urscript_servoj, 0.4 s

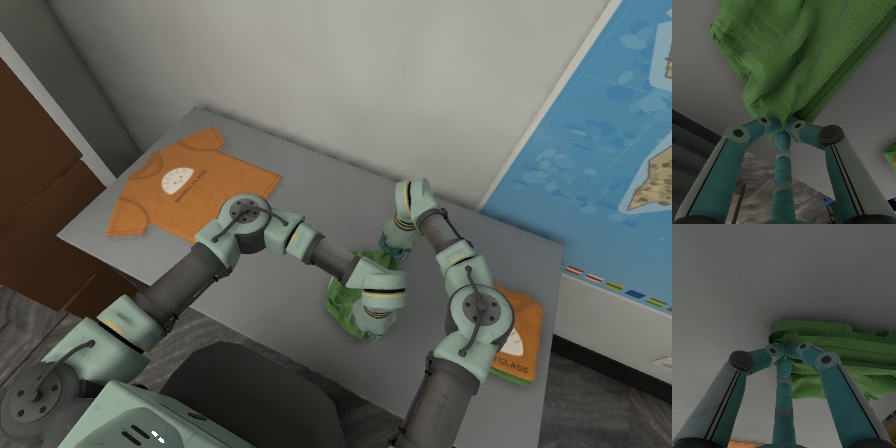R joints 93 13 -104 58 -110 96 31, 627 -106 74, 0 0 -100, -96 28 0, 2, tips 0 -6 147, 7 7 148, -10 6 145. L joints 88 -4 -95 91 -124 103 44, 413 -120 74, 0 0 -100, 95 -32 0, 3, tips 0 9 147, 9 -5 146, -8 -6 147. Torso joints 263. Base. Camera 160 -128 888, 49 21 -85, 43 -90 3
servoj([1.6179, 0.2305, -1.8178, 1.0114, -1.9165, 1.6728, 0.5395]) # right
rq_move(251) # right
set_thumb([0.000, -0.006, 0.147]) # right
set_index([0.007, 0.007, 0.148]) # right
set_middle([-0.010, 0.006, 0.145]) # right
servoj([1.5443, -0.0758, -1.6523, 1.5814, -2.1704, 1.8043, 0.7649]) # left
rq_move(250) # left
set_thumb([0.000, 0.009, 0.147]) # left
set_index([0.009, -0.005, 0.146]) # left
set_middle([-0.008, -0.006, 0.147]) # left
set_torso([0.263])
set_base([0.000, 0.000, 0.0000])

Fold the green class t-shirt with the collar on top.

servoj([1.6951, 0.1802, -1.8151, 0.9888, -1.8904, 1.7519, 0.5241]) # right
rq_move(205) # right
set_thumb([0.000, 0.019, 0.131]) # right
set_index([-0.025, -0.014, 0.121]) # right
set_middle([0.017, -0.010, 0.126]) # right
servoj([1.6299, -0.0056, -1.6054, 1.6713, -2.1115, 1.8590, 0.7531]) # left
rq_move(207) # left
set_thumb([0.000, -0.016, 0.131]) # left
set_index([-0.019, 0.011, 0.123]) # left
set_middle([0.023, 0.013, 0.122]) # left
set_base([0.000, 0.000, -0.0002])
